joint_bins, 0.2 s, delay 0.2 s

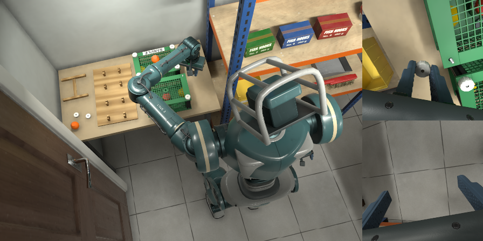R joints 22 34 -124 57 -131 32 -110, 56 -376 435, -29 -25 -92, -7 97 -24, 110. L joints 92 33 -100 92 91 -81 26, 494 141 923, 0 0 -100, 54 84 0, 24. Torso joints 396. Base. Camera -277 307 2205, 39 -4 -92, -23 -97 -5

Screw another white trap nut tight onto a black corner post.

128 128 128 128 128 128 128 255 131 132 129 129 130 125 186 32 128 128 128 128
